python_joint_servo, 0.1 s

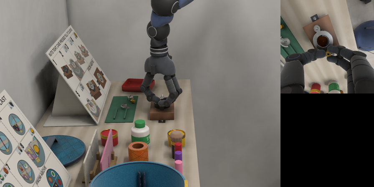R joints 124 42 -127 111 -70 18 -5, 721 -289 854, 0 0 -100, -93 36 0, 2, tips 0 -15 158, 15 10 160, -15 10 160. Torso joints 505. Base. Camera 495 1182 1459, 19 -92 -36, -98 -18 -5
arm.servo_j([2.172, 0.742, -2.213, 1.940, -1.227, 0.322, -0.095])
arm.gripper.move(0.002)
arm.move_thumb(0.000, -0.015, 0.158)
arm.move_index(0.015, 0.010, 0.160)
arm.move_middle(-0.015, 0.010, 0.160)
torso.move(0.505)
base.move(0.000, 0.000, 0.000)

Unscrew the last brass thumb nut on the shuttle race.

arm.servo_j([2.190, 0.730, -2.244, 1.944, -1.199, 0.328, -0.505])
arm.gripper.move(0.000)
arm.move_thumb(0.000, -0.009, 0.155)
arm.move_index(0.015, 0.004, 0.157)
arm.move_middle(-0.015, 0.004, 0.158)
